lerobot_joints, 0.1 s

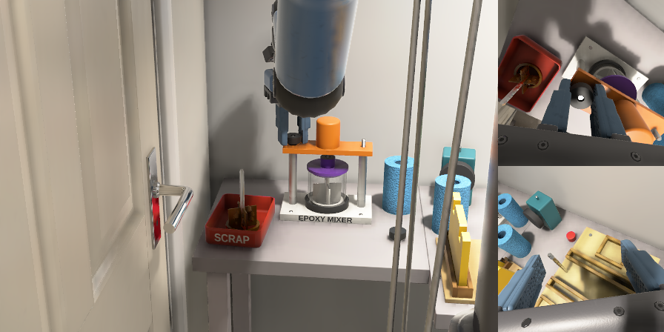R joints 19 6 103 42 -79 125, 581 -233 195, 60 49 -63, 63 -78 -1, 94. L joints 8 33 69 0 -101 -167, 622 295 142, 1 0 -100, 37 -93 0, 27. Torso joints 816. Base. Camera -775 181 666, 91 13 -38, 13 -99 -1
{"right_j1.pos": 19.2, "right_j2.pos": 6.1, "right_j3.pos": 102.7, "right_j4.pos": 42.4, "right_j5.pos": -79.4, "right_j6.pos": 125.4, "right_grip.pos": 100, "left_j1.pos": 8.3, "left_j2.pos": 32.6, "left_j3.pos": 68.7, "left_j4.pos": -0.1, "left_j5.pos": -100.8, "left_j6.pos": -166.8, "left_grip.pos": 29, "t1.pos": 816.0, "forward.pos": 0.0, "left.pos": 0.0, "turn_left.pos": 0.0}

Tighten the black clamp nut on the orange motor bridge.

{"right_j1.pos": 19.3, "right_j2.pos": 6.0, "right_j3.pos": 102.8, "right_j4.pos": 42.5, "right_j5.pos": -79.4, "right_j6.pos": 125.3, "right_grip.pos": 100, "left_j1.pos": 8.2, "left_j2.pos": 32.6, "left_j3.pos": 68.9, "left_j4.pos": -0.1, "left_j5.pos": -101.3, "left_j6.pos": -167.7, "left_grip.pos": 0, "t1.pos": 816.2, "forward.pos": -0.1, "left.pos": -0.1, "turn_left.pos": 0.0}
